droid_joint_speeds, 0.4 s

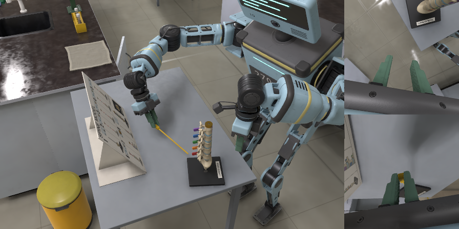R joints 117 37 -99 68 -57 73 106, 607 -198 89, -7 48 -87, -99 -15 0, 10. L joints 141 34 -95 76 -71 104 -20, 562 227 301, 0 -1 -100, -89 -45 0, 35. Torso joints 419. Base. Camera 1137 655 1057, -44 -60 -67, -80 61 -2

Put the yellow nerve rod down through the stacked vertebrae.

[0.23, -0.27, -0.04, -0.18, -0.16, 0.45, -0.35, 1.00, 0.00, 0.00, 0.00, 0.00, 0.00, 0.00, 0.00, 0.68, 0.000, 0.000, 0.000, 0.000]
